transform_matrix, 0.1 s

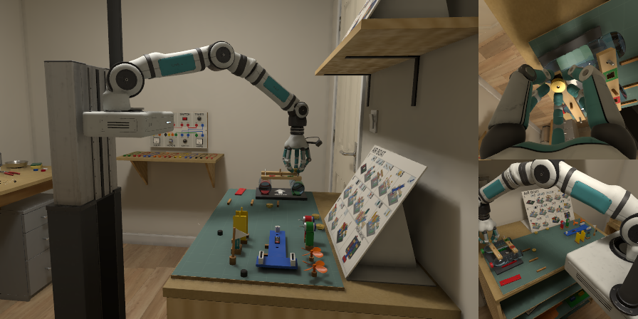R 665 346 980, 0 -1 -100, -98 -22 0, 33, tips 0 -25 147, 23 -7 146, 14 20 147, -14 20 146, -23 -7 147. Base. Camera 600 -1149 1245, -12 98 -15, 99 12 1
matrix: 0.221 -0.975 -0.002 0.665 -0.975 -0.221 -0.008 0.346 0.007 0.004 -1.000 0.980; gripper: 0.033; thumb: 0.000 -0.025 0.147; index: 0.023 -0.007 0.146; middle: 0.014 0.020 0.147; ring: -0.014 0.020 0.146; little: -0.023 -0.007 0.147
base: 0.000 0.000 0.000

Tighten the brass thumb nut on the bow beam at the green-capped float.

matrix: 0.292 -0.956 -0.002 0.666 -0.956 -0.292 -0.009 0.346 0.008 0.005 -1.000 0.980; thumb: 0.000 -0.024 0.146; ring: -0.015 0.020 0.146
